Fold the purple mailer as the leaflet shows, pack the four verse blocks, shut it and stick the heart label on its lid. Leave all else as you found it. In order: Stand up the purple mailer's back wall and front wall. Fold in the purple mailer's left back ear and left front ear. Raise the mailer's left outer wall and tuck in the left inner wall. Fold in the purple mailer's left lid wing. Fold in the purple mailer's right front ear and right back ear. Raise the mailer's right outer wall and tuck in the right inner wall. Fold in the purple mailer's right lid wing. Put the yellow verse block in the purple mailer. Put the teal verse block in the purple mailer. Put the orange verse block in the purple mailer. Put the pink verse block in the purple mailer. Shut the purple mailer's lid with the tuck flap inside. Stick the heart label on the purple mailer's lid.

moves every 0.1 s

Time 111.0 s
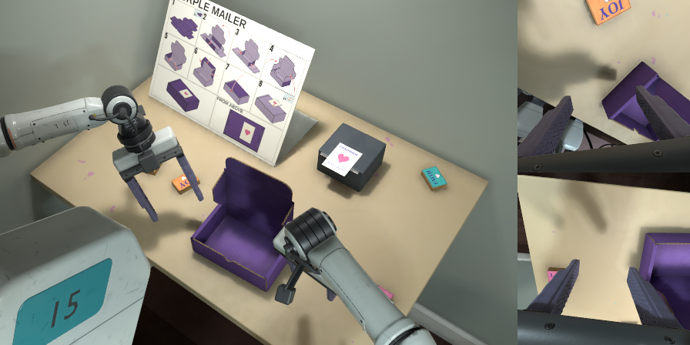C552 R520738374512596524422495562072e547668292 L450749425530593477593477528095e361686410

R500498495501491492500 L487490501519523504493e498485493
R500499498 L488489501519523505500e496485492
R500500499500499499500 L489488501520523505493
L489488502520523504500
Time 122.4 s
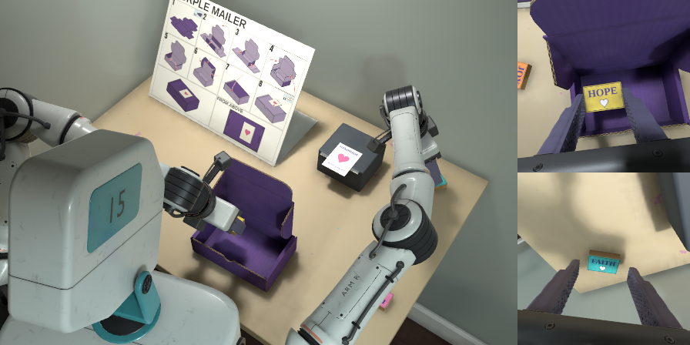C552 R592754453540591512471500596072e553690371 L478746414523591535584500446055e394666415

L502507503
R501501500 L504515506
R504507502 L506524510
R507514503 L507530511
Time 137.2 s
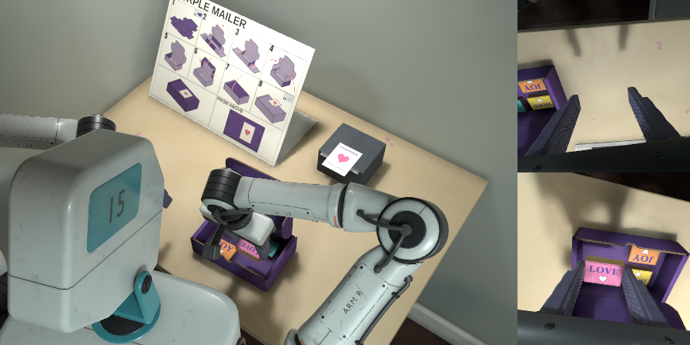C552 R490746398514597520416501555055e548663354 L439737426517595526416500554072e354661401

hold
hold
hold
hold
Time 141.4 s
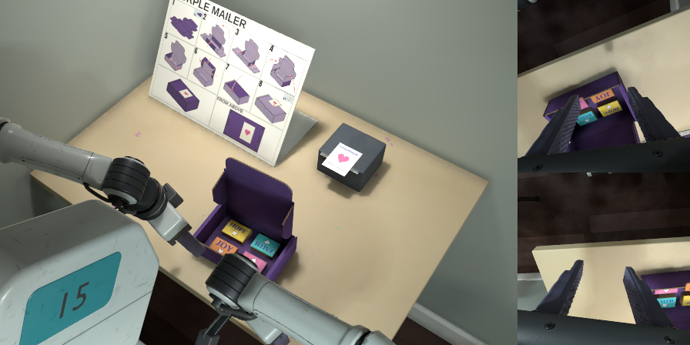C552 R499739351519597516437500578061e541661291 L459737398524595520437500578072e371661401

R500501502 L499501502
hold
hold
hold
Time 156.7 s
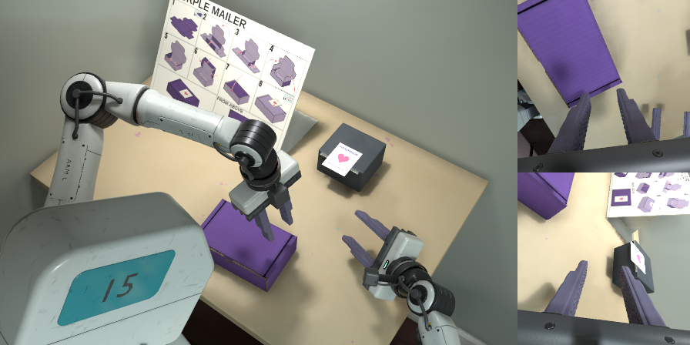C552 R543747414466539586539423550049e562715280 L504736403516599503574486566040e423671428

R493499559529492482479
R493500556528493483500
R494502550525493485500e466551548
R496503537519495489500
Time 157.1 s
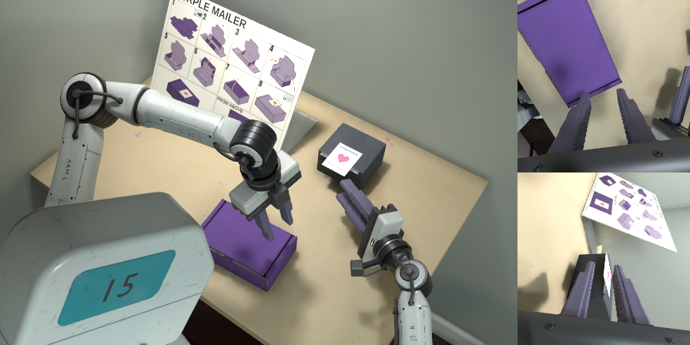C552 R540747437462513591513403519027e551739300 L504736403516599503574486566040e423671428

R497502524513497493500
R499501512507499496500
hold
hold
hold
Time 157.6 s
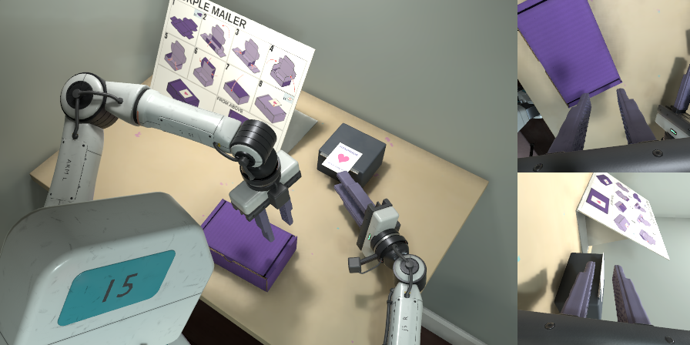C552 R540748442461507592508401511027e545744308 L504736403516599503574486566040e423671428

hold
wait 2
R499500499
hold
hold
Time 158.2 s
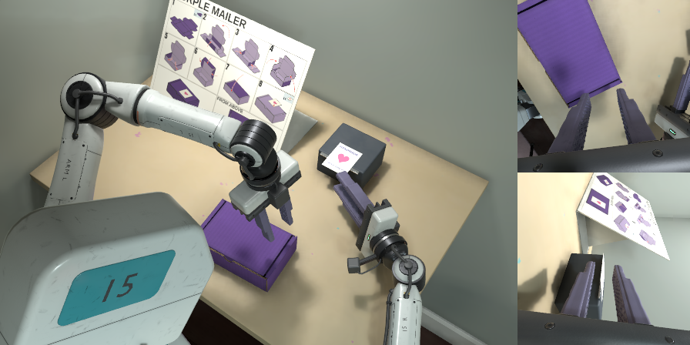C552 R539748442461507592508401511027e545745308 L504736403516599503574486566040e423671428

hold
R498501506
R495501513
R491500520
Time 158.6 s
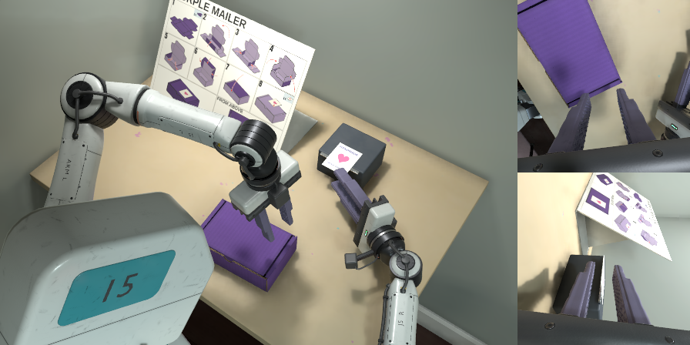C552 R538748445460507592508401511027e543744311 L504736403516599503574486566040e423671428

R491501522
R492501517
R495501510
R499501505
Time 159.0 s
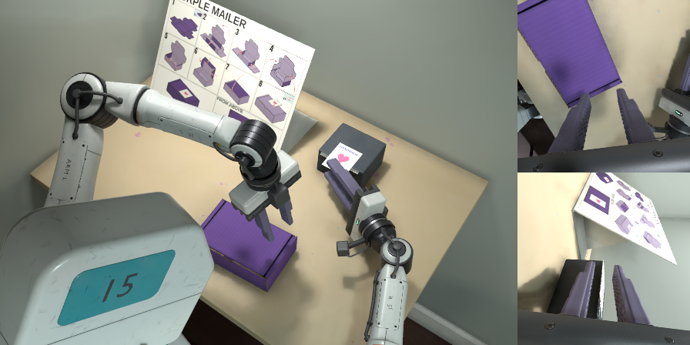C552 R535749452460507592508401511027e538742318 L504736403516599503574486566040e423671428

hold
R500500500
R500499499500500500472
R500500500
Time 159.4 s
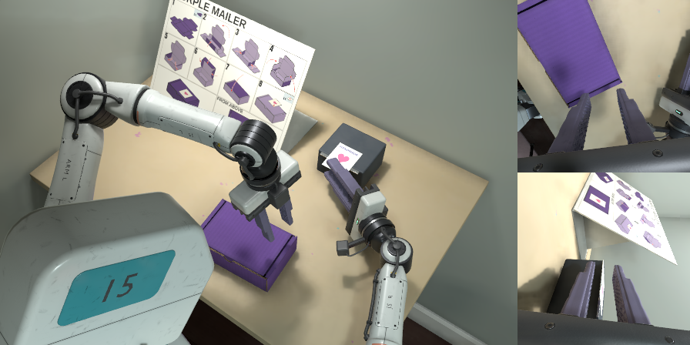C552 R535748452461507592508401511027e538742319 L504736403516599503574486566040e423671428

hold
hold
hold
hold
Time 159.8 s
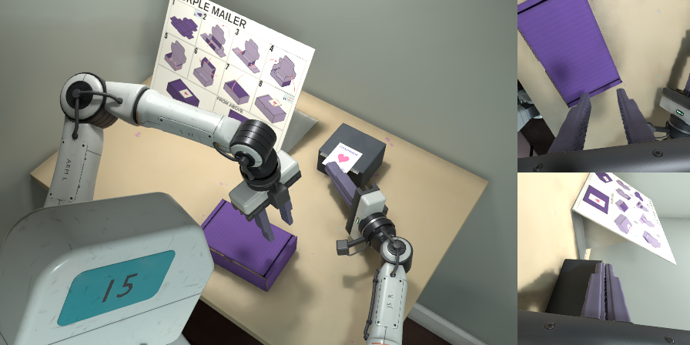C552 R535748452461507592508401511000e538742319 L504736403516599503574486566040e423671428

hold
hold
R500499499 L495500504496497498494
R499496498 L489501510490493495469
R498489496498500501500 L482501516484489492500
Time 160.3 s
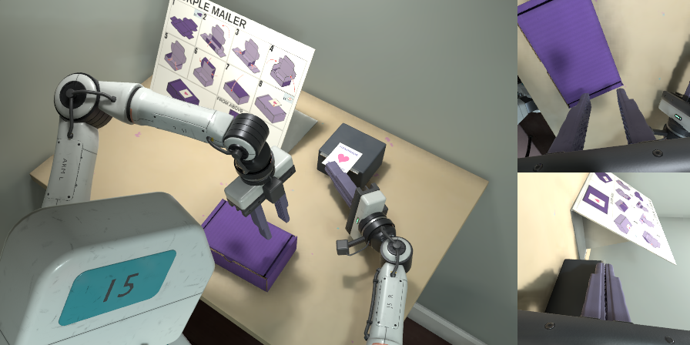C552 R535748452460507592508401511000e538742319 L502737405520598496570489570040e417674431

R498482494497500502500 L479500520481486490460
R497476489496500503500 L482500518483487491500
R495473480496500503500 L487500512488491494500
R494473468496499503500 L494499505494496497500
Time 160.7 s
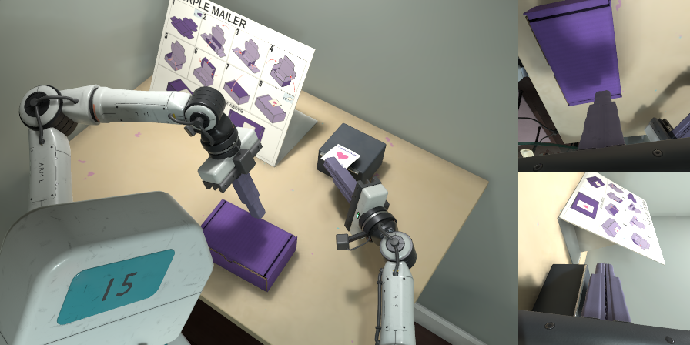C552 R533738447461510591512402516000e546737311 L494737412534591478555499583000e397687436

R491477460497498503500
R485486455497497503500
R479495454497497502500e520487458
R472503457497497502500e516486460
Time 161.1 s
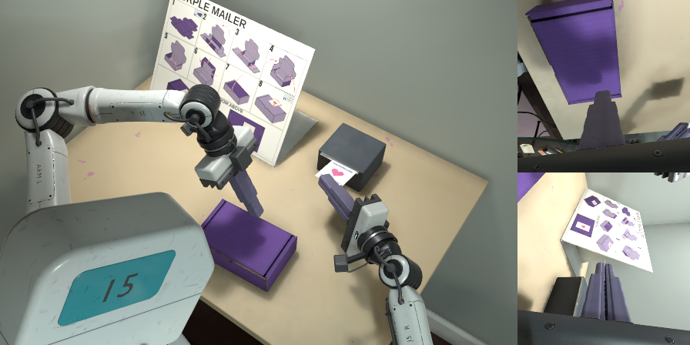C552 R527731428458513590515404521000e557730292 L494737412535591477555500584000e396688436

R465509461497498502500e511488467
R460514467498498502500e507489476
R456516473498497502500e505484486
R453517478e504473497
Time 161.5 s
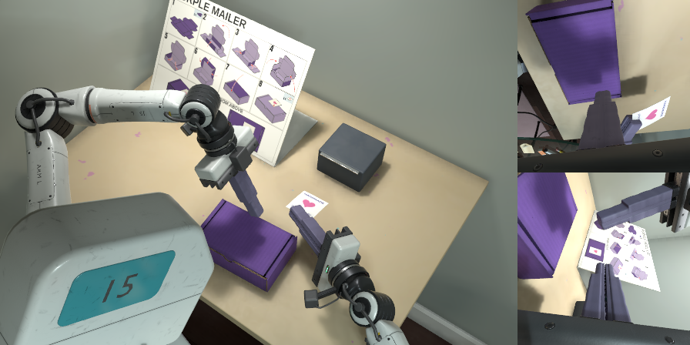C552 R510737413455515588518405525000e561723281 L494737412535591477555500584000e396688436

R451514481498498501500e502460508
R452511481498498501500e498453516 Le500500500
R456508481e494456520
R468506485498500500500e493470517
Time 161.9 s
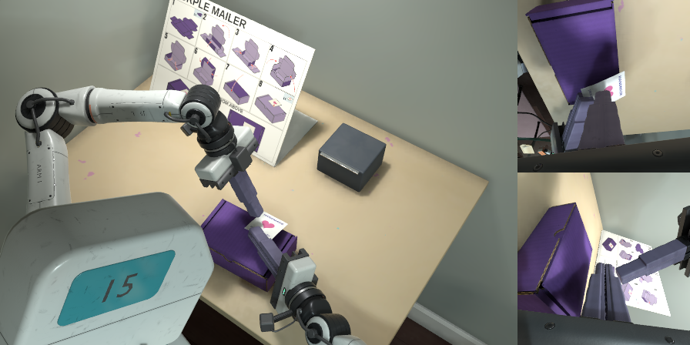C552 R489742404453516587519406527000e560705287 L493737412535591477555500584000e396688436

R480503491e496483510
R490502495e498493505
R497501499500499500500e499498502
R500500500
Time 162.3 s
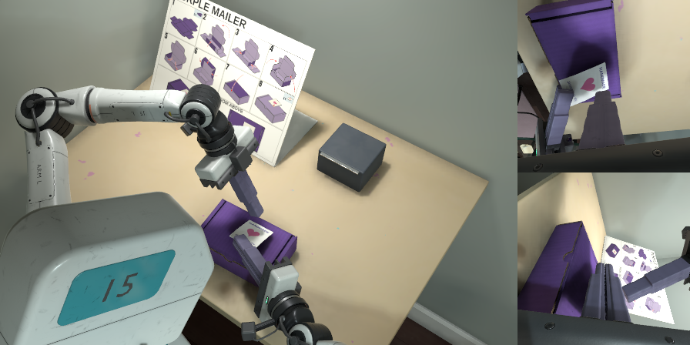C552 R484743401453517587519406528000e559700290 L494737412535591477555500584000e396688436

hold
hold
hold
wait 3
R499503500 L500505500
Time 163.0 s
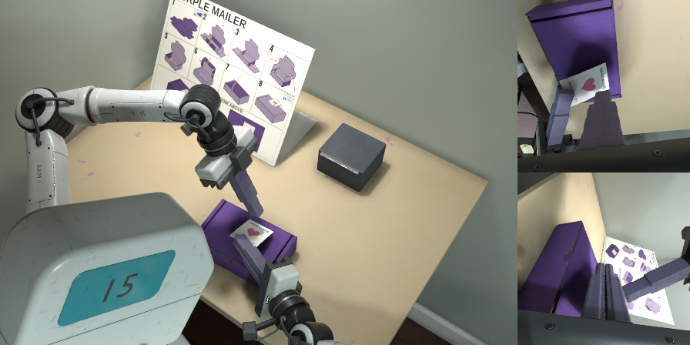C552 R484742402453517587518406529000e559700290 L494737412535591477555500584000e396688436

R499507500501500499500 L500511500
R499511499502500499500 L500518500
R499513499503499499500 L499522500e497505501
R499512499503499498500 L499524500
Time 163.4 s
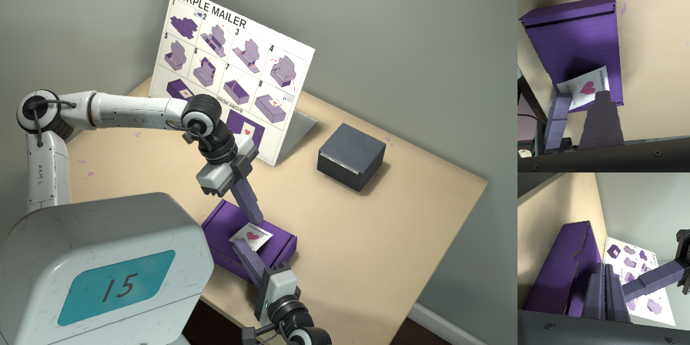C552 R484747401453515587517405526000e560705291 L493744412535591477555500584000e395690437

R499509499 L500522500
L500518500
L500513500
R499500500 L500509500
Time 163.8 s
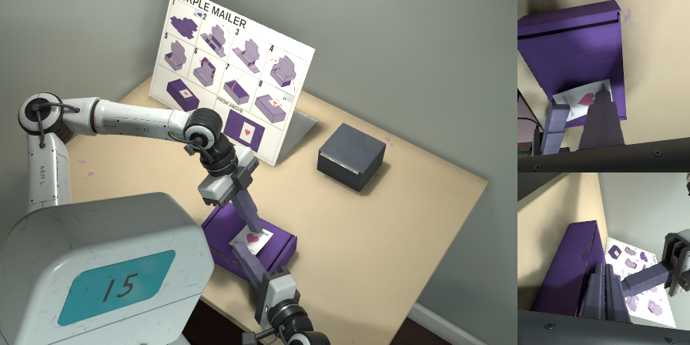C552 R483749401453515587516404525000e560708291 L493752412535591477555500584000e395692438

L500506500
L500505500
hold
hold
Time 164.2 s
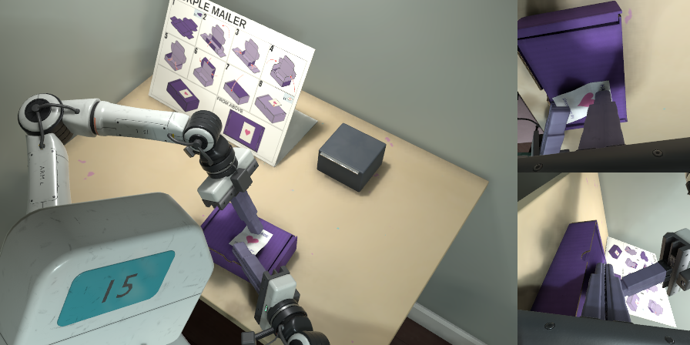C552 R483749401453515587516404525000e560707291 L493752412535591477555500584000e395693438

R500498500500500500510
R500497500
hold
R499498499
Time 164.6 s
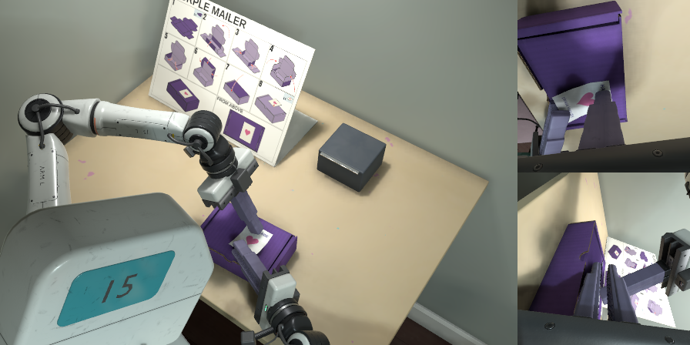C552 R483749401453515587516404525010e559706291 L493752412535591477555500584000e395693438

R497499495500500501500
R494500490499500501500
R492500486
R490499484
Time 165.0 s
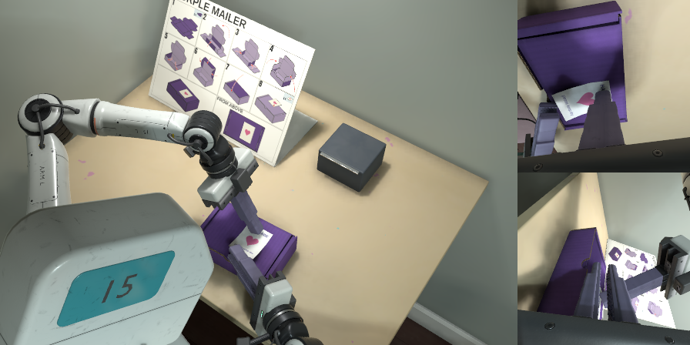C552 R481748397453515587516405526010e559704290 L493752412536591477555500584000e395693438

R491498486
R494497490499500498490
R501495498497502486500e489457509
R508496504493505474500e473426518
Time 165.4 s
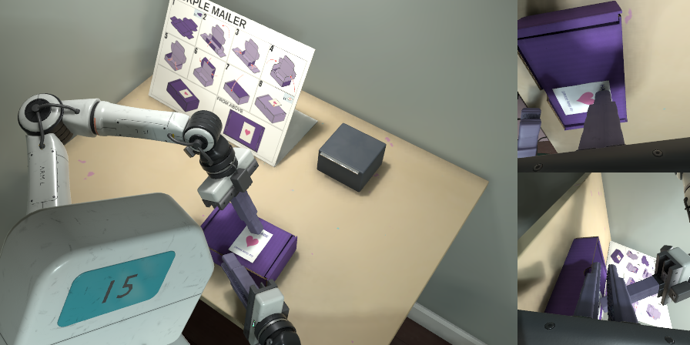C552 R478747393456521587508404527010e557695292 L493752412535591477555500584000e395693438

R514498510493505474500e468432517
R517501518496503486500e481469510
R518504524
R517509525
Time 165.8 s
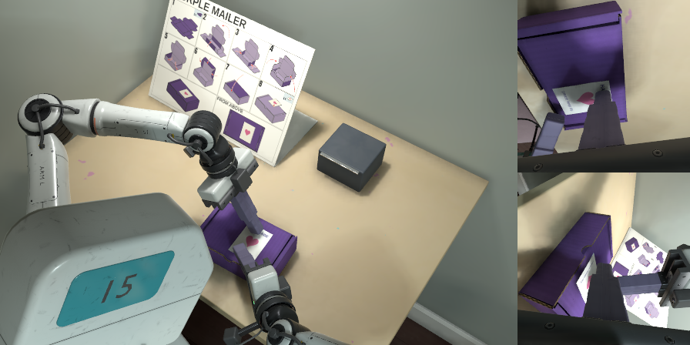C552 R485747400467536587487407533000e550679297 L493752412535591477555500584000e395693438

R512512519
R506512509
R501510501
R498505497
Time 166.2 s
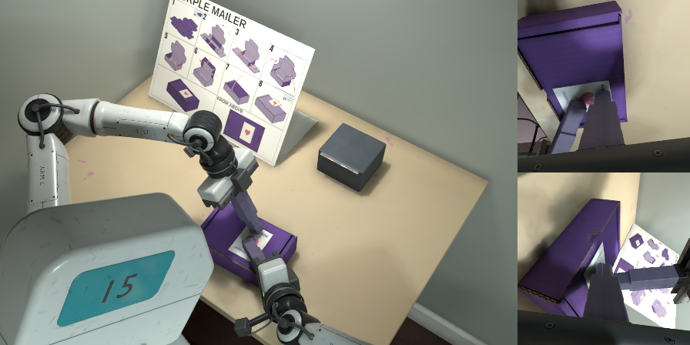C552 R488751405466536587487407533000e551685299 L493752412535591477555500584000e395693438

R496503494
R495502492
R495502492
R495502493
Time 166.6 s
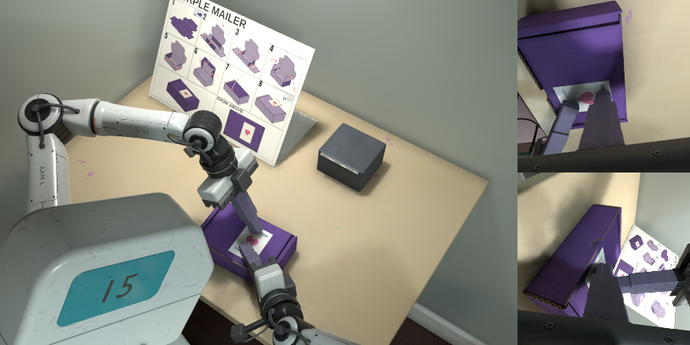C552 R486752402467535587487406533000e551684299 L493752412535591477555500584000e395693438

R496502495
R498502497
hold
hold
R499498498 L500500500
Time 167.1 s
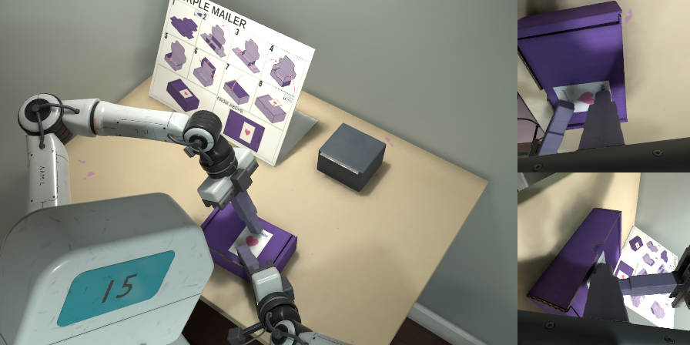C552 R486752401467535588487406533000e551684299 L493752412535591477555500584000e395693438

R499493497 L500496501
R502485495 L496487502
R505479492500500500528 L491479504500500500520
R510476485 L483475508
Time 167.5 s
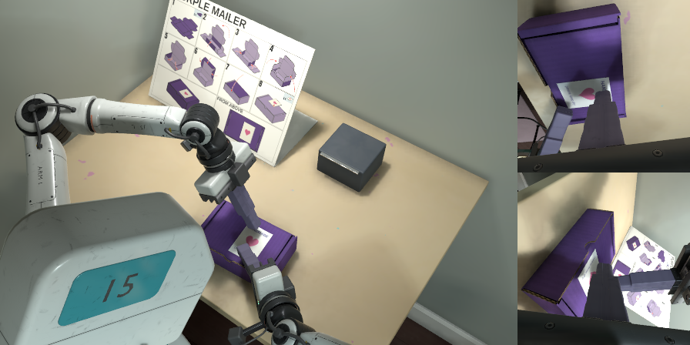C552 R486746398467536587487407533000e550678294 L491747413535591477555500584000e393692437

R516476479500500500540 L475473512500500500539
R518477476500500500540 L469472514
R518480476500500500540 L466473515500500500540e474504492
R514485482500500500535 L468474515500500500521
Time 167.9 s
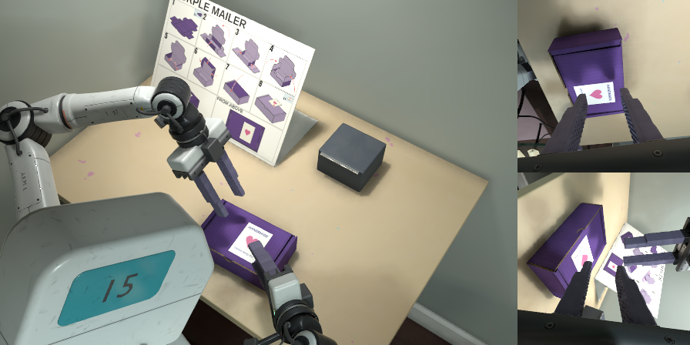C552 R494736388467536587487407533044e552673276 L479735419536590477554500584059e382694434

R510490489 L471477514
R505496495 L478484511
L486489507
R500500500 L494495503
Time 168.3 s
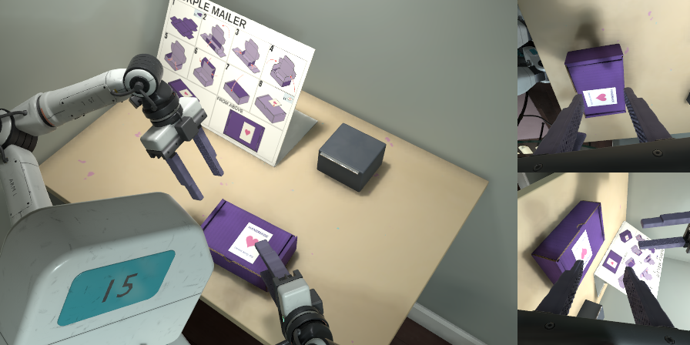C552 R496733385467536587487407533060e552673269 L469727424536590477554500584060e376697432

L499499501
L500500500500500501500
hold
hold
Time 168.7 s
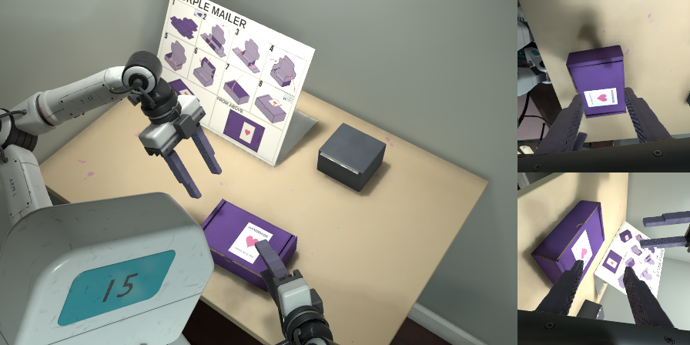C552 R496733385467536587487407533060e552673269 L468727424535591477554500584060e376696432

hold
hold
hold
hold
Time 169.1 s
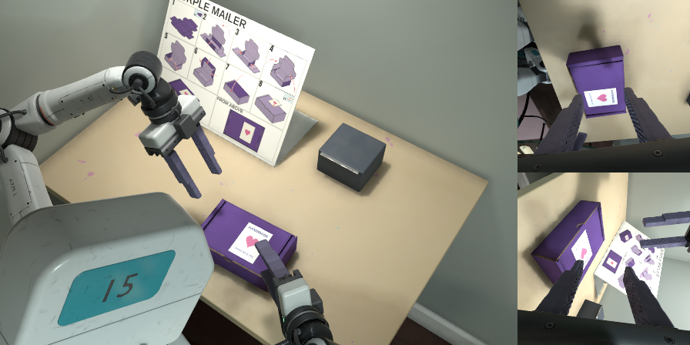C552 R496733385467536587487407533060e552673269 L468727424535591477554500584060e376696432

hold
hold
hold
hold
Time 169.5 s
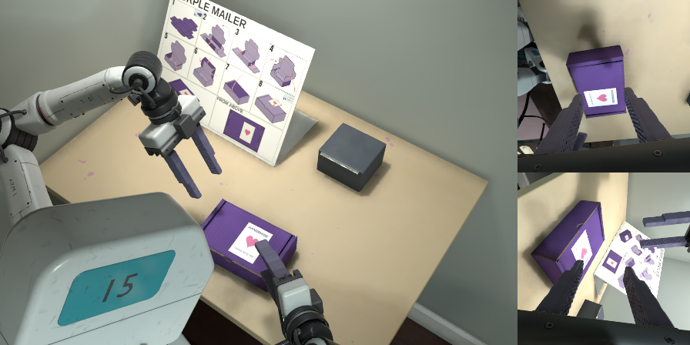C552 R496733385467536587487407533060e552673269 L468727424535591477554500584060e376696432

done
